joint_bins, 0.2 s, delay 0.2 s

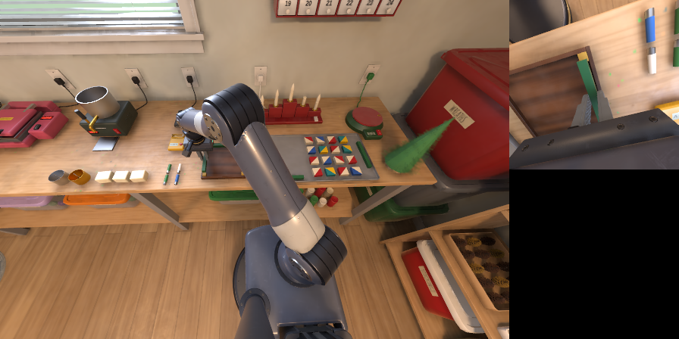R joints -40 54 65 0 60 40, 492 361 53, 1 1 -100, 0 100 1, 15. Torso joints 535. Base. Camera 11 152 687, 54 -3 -84, -5 -100 0

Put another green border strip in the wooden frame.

129 129 125 129 131 128 28 128 128 128 128
